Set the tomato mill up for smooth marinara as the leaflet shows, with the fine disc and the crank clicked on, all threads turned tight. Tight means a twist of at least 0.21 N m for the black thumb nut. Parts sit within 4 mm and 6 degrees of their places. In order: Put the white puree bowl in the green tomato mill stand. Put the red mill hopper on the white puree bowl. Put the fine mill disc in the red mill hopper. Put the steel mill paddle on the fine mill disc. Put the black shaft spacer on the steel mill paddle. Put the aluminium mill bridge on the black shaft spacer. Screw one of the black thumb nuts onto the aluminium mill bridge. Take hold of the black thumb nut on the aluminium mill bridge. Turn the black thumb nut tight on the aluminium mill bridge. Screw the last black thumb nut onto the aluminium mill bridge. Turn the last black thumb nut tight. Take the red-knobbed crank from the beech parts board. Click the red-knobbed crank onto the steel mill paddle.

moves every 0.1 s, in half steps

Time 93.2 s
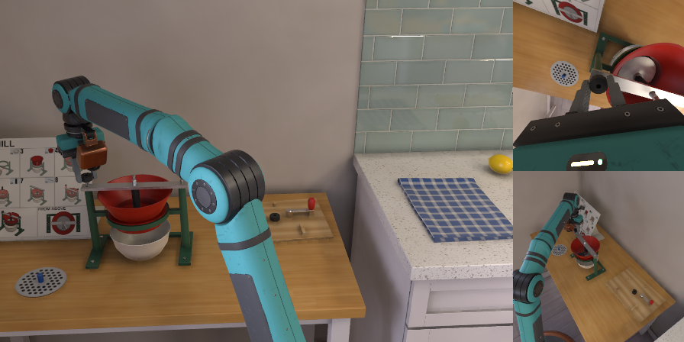C526 R386671578500600500583500556031

R501510498
R501510498
R503496499
hold
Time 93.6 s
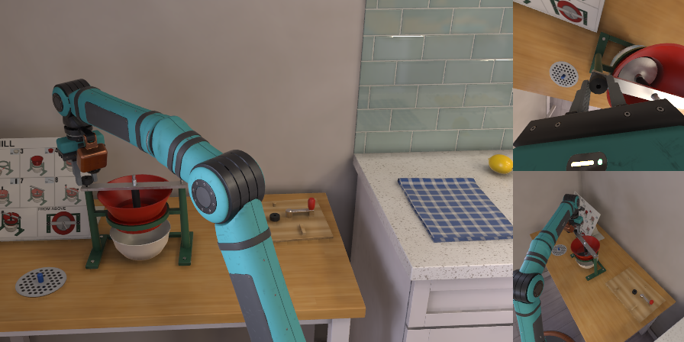C526 R386672578500600500583500556031

hold
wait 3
R501494498
R501490498
hold
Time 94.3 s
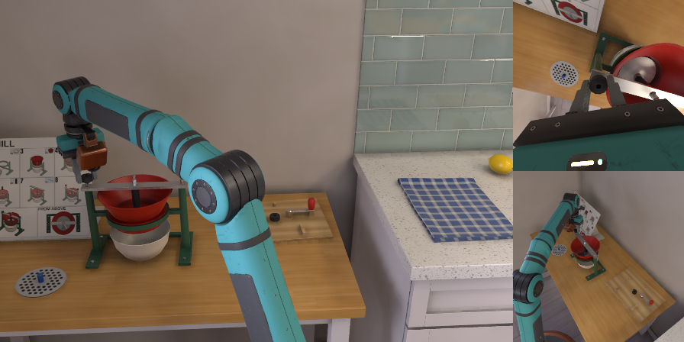C526 R386671578500600500583500556031

hold
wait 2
R504498498
R504502498
R504506498
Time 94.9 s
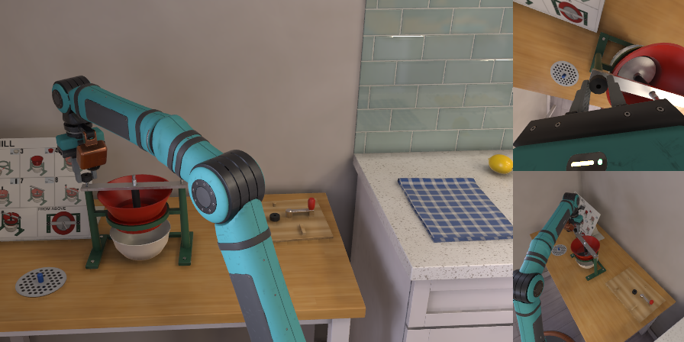C526 R386671578500600500583500556031

R503508499
R501508498
R503496499
hold
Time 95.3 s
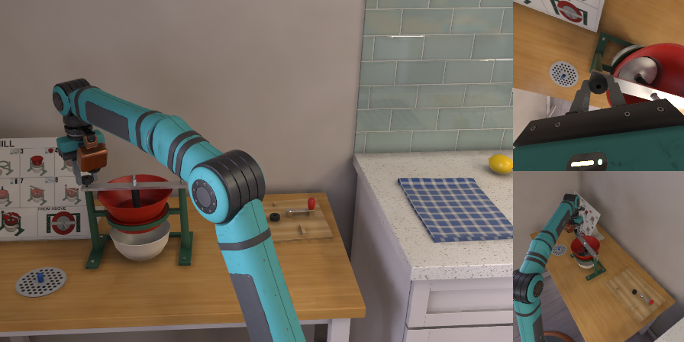C526 R386672578500600500583500556031

hold
hold
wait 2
R502492497
R502490497
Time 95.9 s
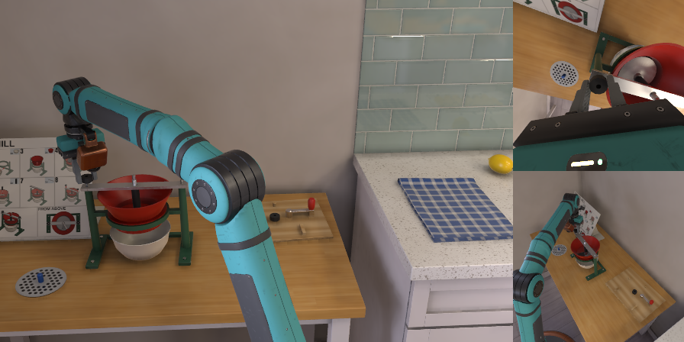C526 R386671578500600500583500556031

hold
hold
R503496499
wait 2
R501498498
R502502497
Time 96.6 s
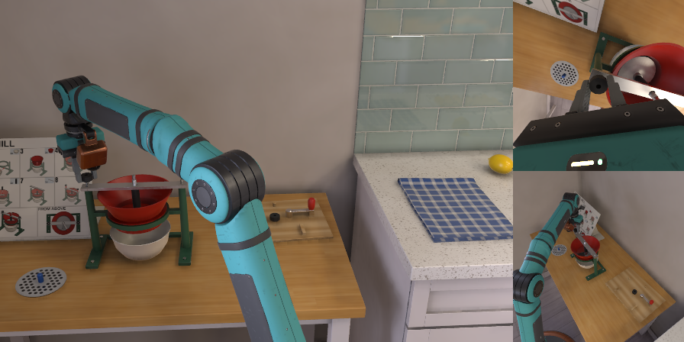C526 R386671578500600500583500556031

R502506497
R502508497
R501508498
R501508498
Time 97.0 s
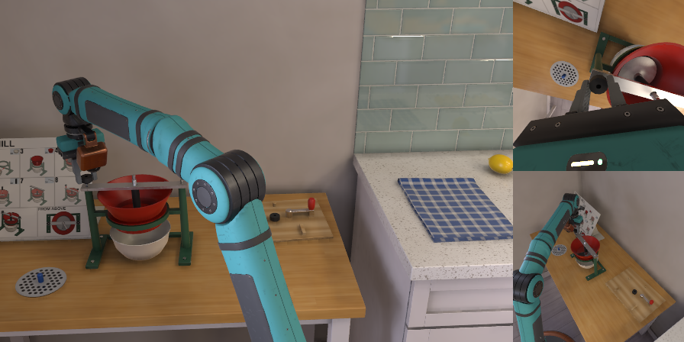C526 R386671578500600500583500556031

R503496499
R503490499
hold
hold
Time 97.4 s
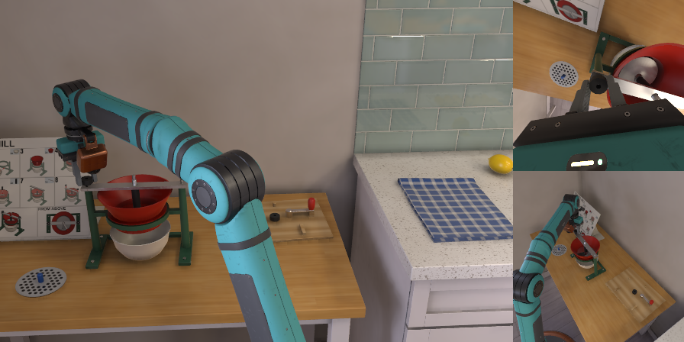C526 R386673578500600500583500556031

hold
hold
R501502498
R501504498
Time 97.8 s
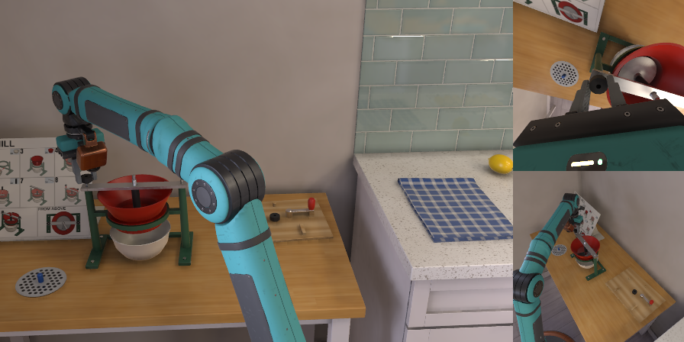C526 R386672578500600500583500556031

R502504497
R504504498
hold
hold
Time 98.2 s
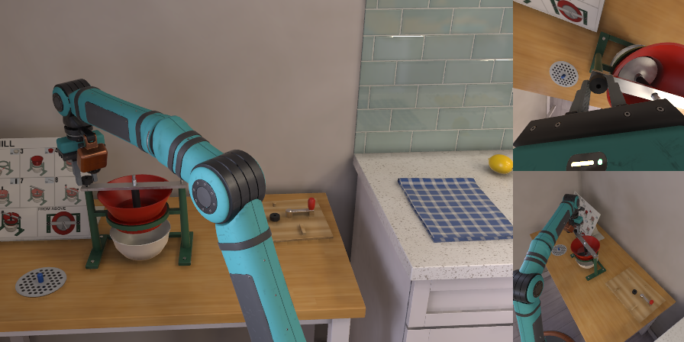C526 R386673578500600500583500556030

hold
R501496498
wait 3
R503496499500546500500
R503496499502592501500
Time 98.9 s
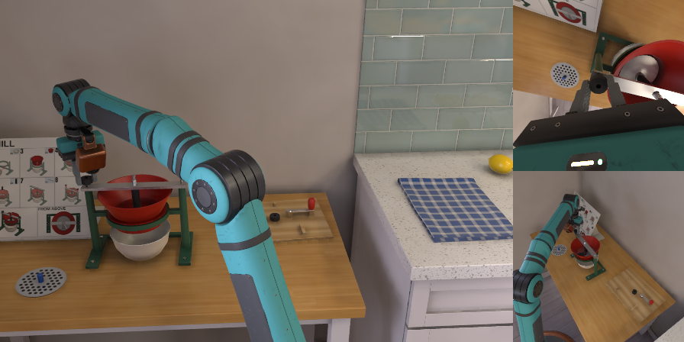C526 R386673578500600500588500547030

R503498499502632501500
R503498499502644501500
R502498498500648502500
R502496498500648502500
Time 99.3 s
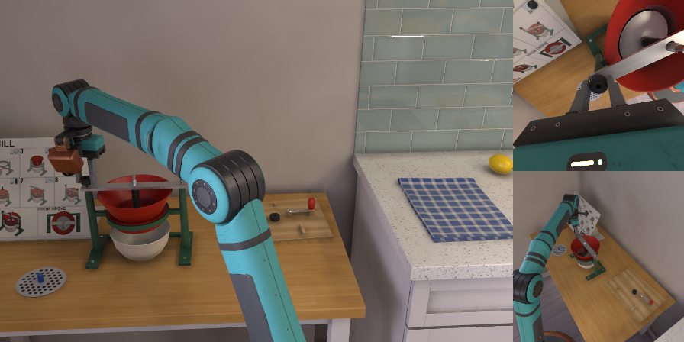C526 R386673578500600501598500480030

R502496498500650502500
R504496498501650502500
R503496498501650502500
R504498498500648503500
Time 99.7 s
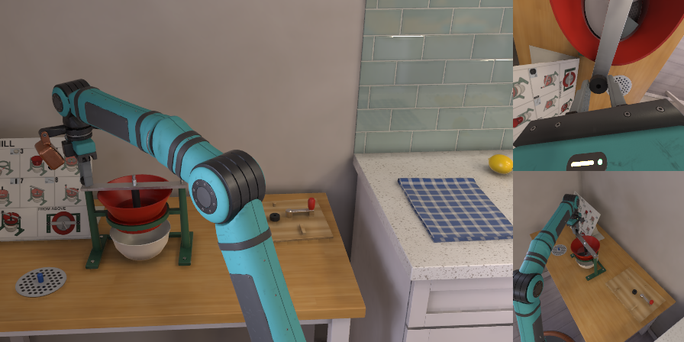C526 R386673578500600501542500409030

R501496498501648503500
R503498499499648502500
R502496498500650500500
R502498498500650500500
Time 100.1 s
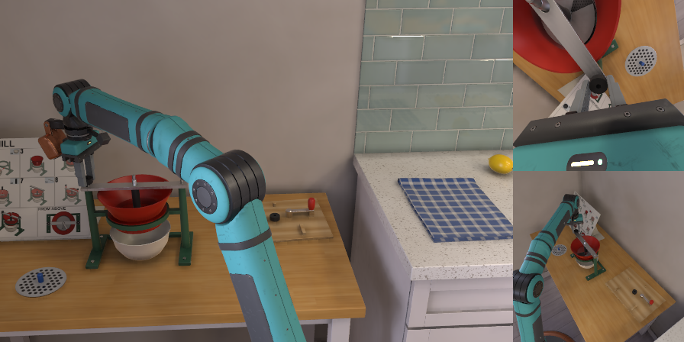C526 R386673578500600500461500408030

R501496498500650500500
R502496499501650502500
R502496499501650502500
R503496500502650501500
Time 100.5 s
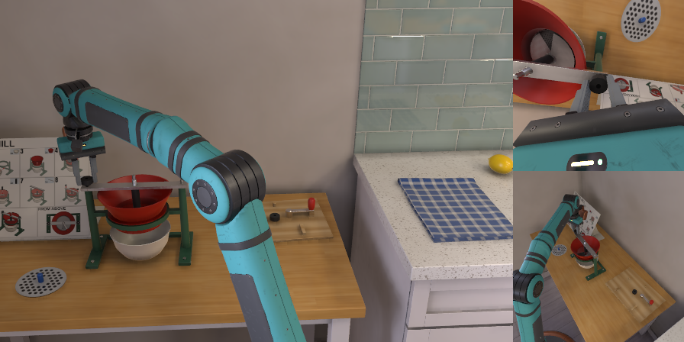C526 R386673578500600500405500468030

R503496499502648501500
R502496498502648500500
R502496498500650500500
R502496498500650502500
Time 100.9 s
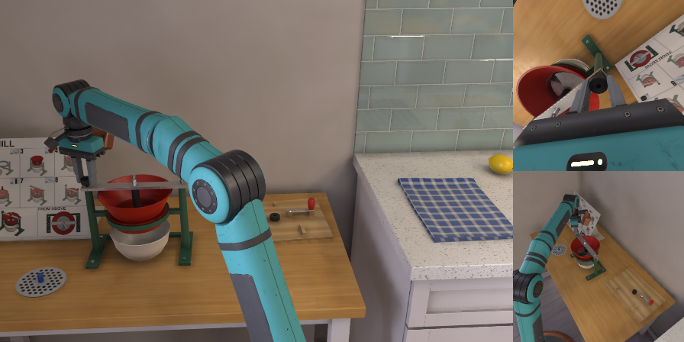C526 R386673578500600500412500548030

R502496499501650502500
R502496499501650502500
R501496499501650501500
R503496499502650501500
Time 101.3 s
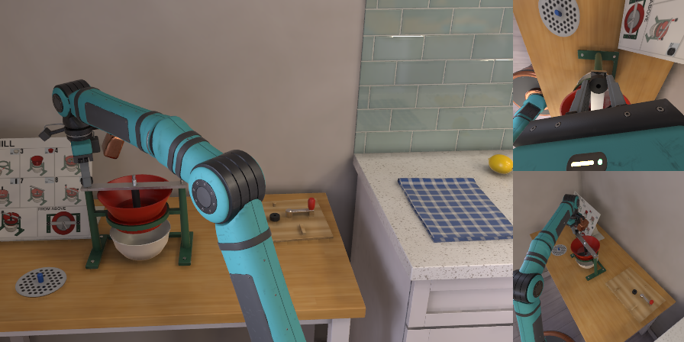C526 R386673578500600500477500597030

R503496499502650501500
R502496498502634502500
R502496498502556502500
R502496499500468500510
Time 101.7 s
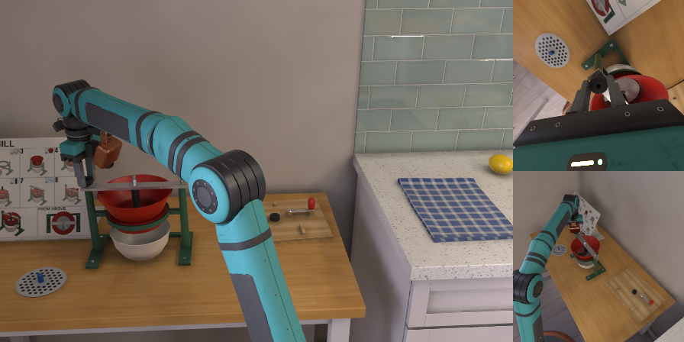C526 R386673578500600500537500593030

R502496499500394500500
R502496499500362500500
R502496498500352500500
R504496498502350500500
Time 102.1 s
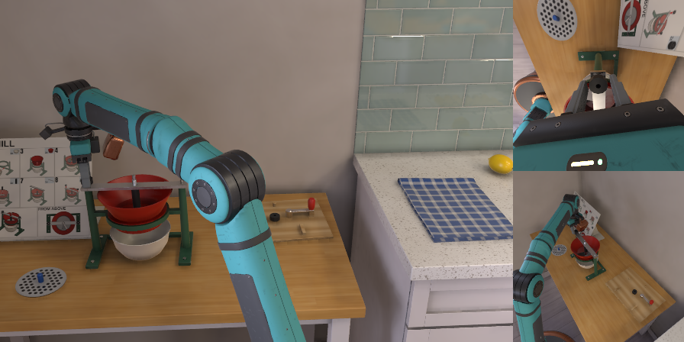C526 R386673578500600500475500597040

R502496499502350499500
R503496499500350500500
R502496497500350500500
R503498497500352500500
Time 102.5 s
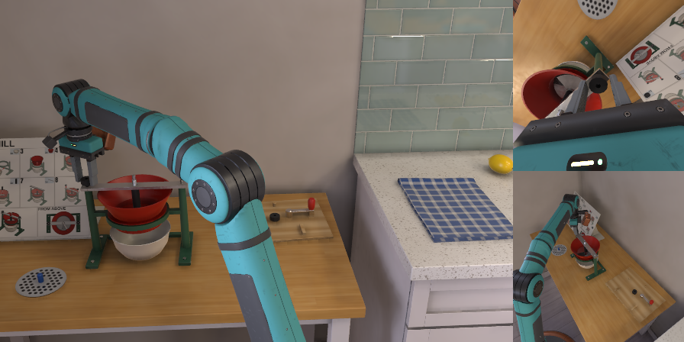C526 R386673578500600500407500537040

R504498498500352500500
R504496499500352500500
R502496500500350500500
R502496498500350500500
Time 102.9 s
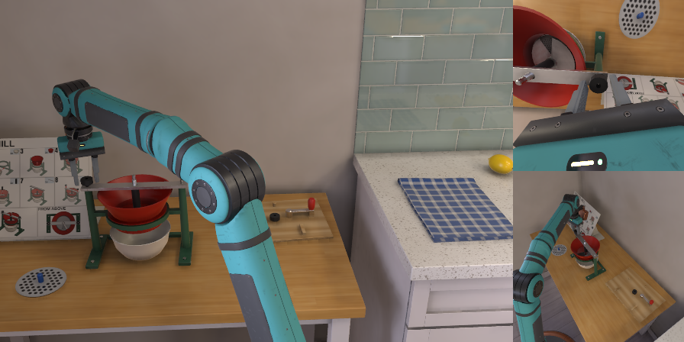C526 R386673578500600500410500456040

R503496499500350500500
R502496497500350500500
R501498499500350500500
R502498499500350500500
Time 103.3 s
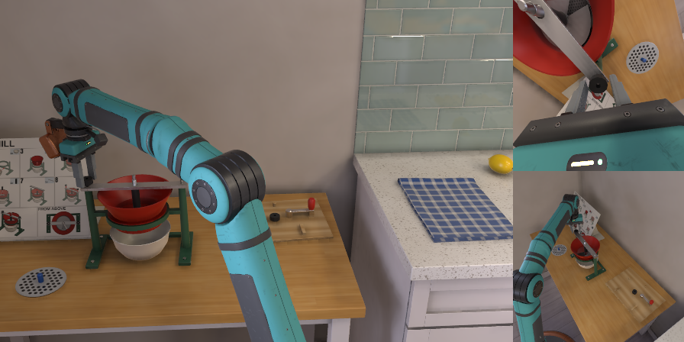C526 R386673578500600501463501407040

R502498499500352500500
R504496499500352500500
R504496498500352500500
R502496499500350500500
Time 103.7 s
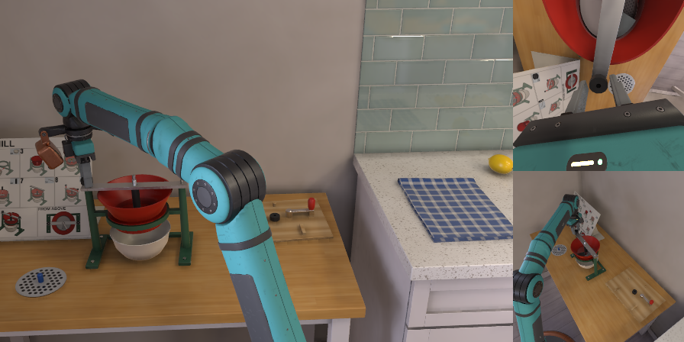C526 R386673578500600501553501415040

R503496499498350499500
R501498498498350499500
R502498499499350498500
R502498499500350500500
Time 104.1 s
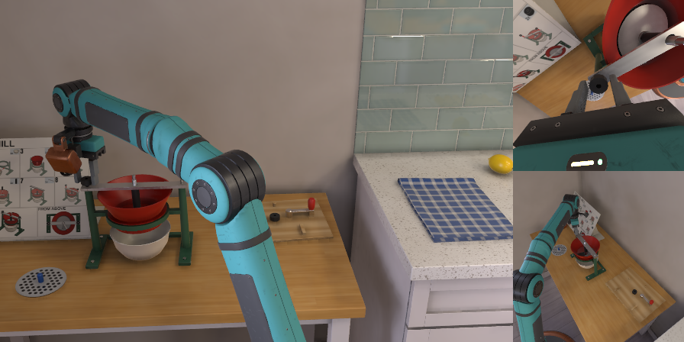C526 R386673578500600500598500483040

R503496497500350500500
R504496498500358500500
R502496498500398498500
R503496499501442498500
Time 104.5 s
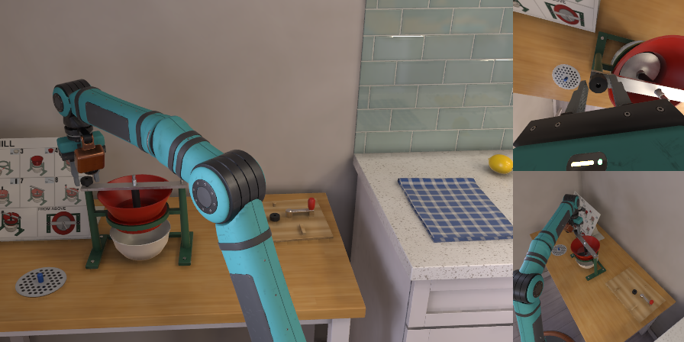C526 R386673578500600500585500552040

hold
hold
hold
hold
R501498498502548501484
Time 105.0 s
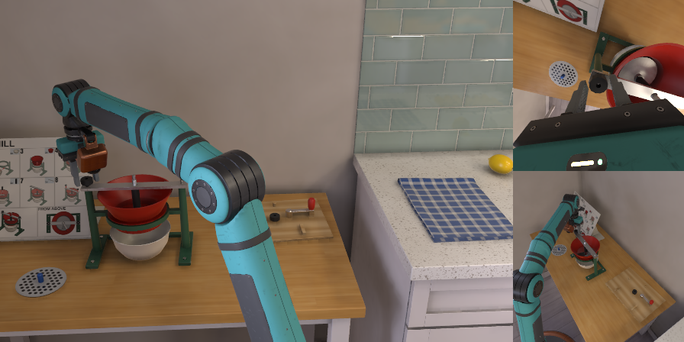C526 R386673578501600500583499556040

R501498498502594501500
R501498498501634503500
R503498499499646502500
R502498498500648502500
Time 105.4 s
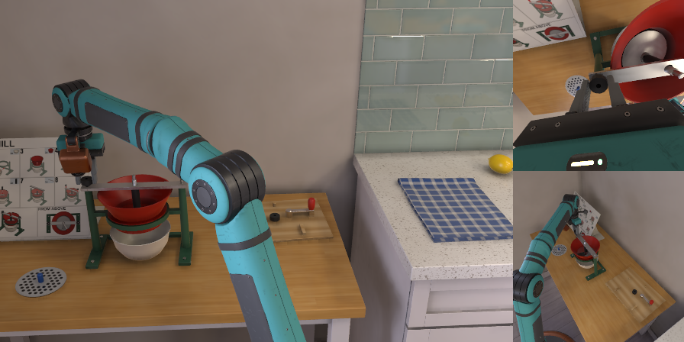C526 R386673578500600500600500500031

R502498498500650502492
R502498498500650502500
R502498499501650502500
R502496499501650502500
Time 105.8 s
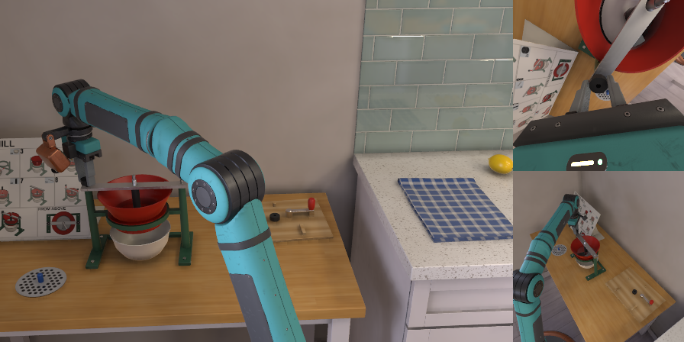C526 R386673578501600500567499426031

R501496499501650501500
R501496498502650501500
R503496499502648501500
R502496498502648500500
